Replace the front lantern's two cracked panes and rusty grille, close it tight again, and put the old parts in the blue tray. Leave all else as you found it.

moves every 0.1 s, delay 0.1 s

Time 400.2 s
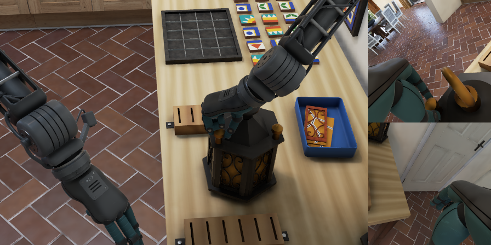C543 R470685379500600500578500437096t515488623i521606624m504606625r487607622e387603447 L521687443500600500597500477010t515470625i515436625m507455563r490457556e594589488

hold
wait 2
L500500500500514500500
L500500500500525500500
L500500500500519499500
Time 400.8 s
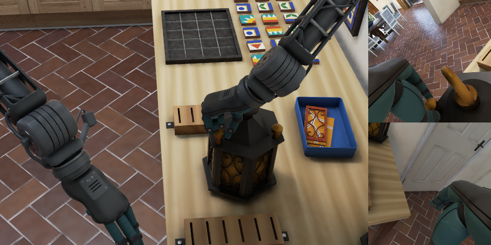C543 R470685379500600500578500437096t515488623i521606624m504606625r487607622e387603447 L521687443500600500595500469010t515470625i515436625m507455563r490457556e593589486

L500500500
hold
hold
L500501500t500492498i501507498
Lt499500500i500501500
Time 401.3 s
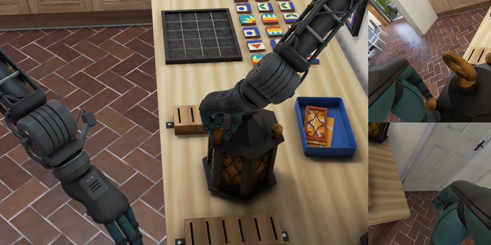C543 R470685379500600500578500437096t515488623i521606624m504606625r487607622e387603447 L521687443500600500589500454011t516471625i515435625m507455563r490457556e592589481

Lt500502500i500498500
L500500500500501500500t500504500i500496500
L500500500500507500500t500508500i500492500m500500502r500501502
L500500500500513500500m500501506r500501505
L500500499500515500500i500497500r500501506
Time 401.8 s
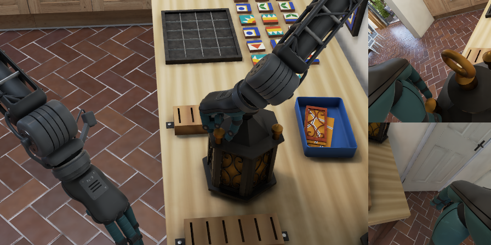C543 R470685379500600500578500437096t515488623i521606624m504606625r487607622e387603447 L521687443500600500585500448020t515477625i515429625m507455564r490458557e591589480

L499499500500514500500t500501499m500500506r500501506
L500500500500509500500m500500505r500501505
Lm500501505r500501504
Lm500500502
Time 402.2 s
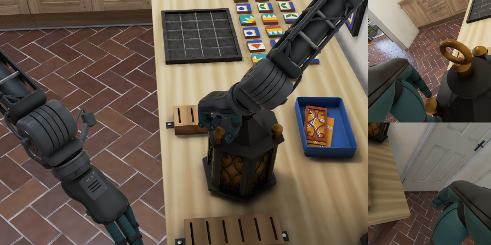C543 R470685379500600500578500437096t515488623i521606624m504606625r487607622e387603447 L521687443500600500575500434022t515479624i515427625m507456571r490459564e589589476

Lm500500502
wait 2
L495499495e497499492
L493498489
L501498483
